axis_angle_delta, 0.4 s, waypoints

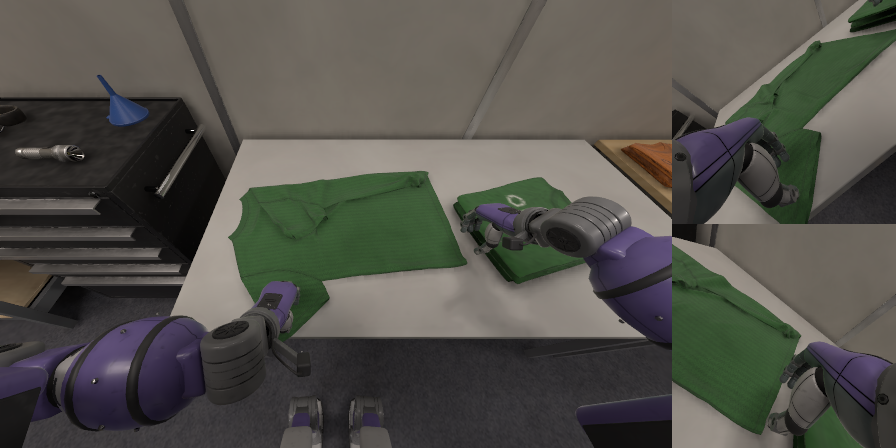R 425 -330 899, 0 0 -100, 99 10 0, 45, tips 15 17 124, 21 77 125, 4 77 125, -12 78 122. L 267 100 846, 0 0 -100, -100 9 0, 36, tips 15 -22 125, 21 -72 125, 4 -72 125, -12 -73 122. Base. Head 0 54. Camera 135 0 1359, 59 0 -81, 0 -100 0

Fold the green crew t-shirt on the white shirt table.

right position: -0.1 0.5 -3.1; gripper: 3.2; thumb: 0.1 1.0 -0.1; index: 0.0 -0.7 0.0; middle: 0.0 -0.5 0.0; ring: 0.0 -0.6 0.0
left position: -0.3 -0.2 -0.5; rotation: -0.01 0.00 1.00 3.4; gripper: 3.1; thumb: 0.0 -0.3 0.0; index: 0.0 0.1 0.0; middle: 0.0 0.1 0.0; ring: 0.0 0.2 0.0
base: 0.0 0.0 0.0
